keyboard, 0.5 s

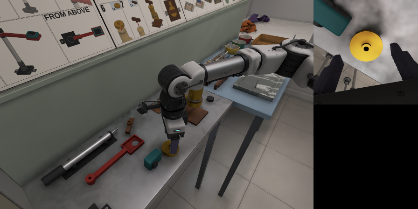R 37 446 361, 0 100 1, -17 -1 99, 74. Camera 501, -1 63 77, 100 2 0

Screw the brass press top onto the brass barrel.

> f29 w1
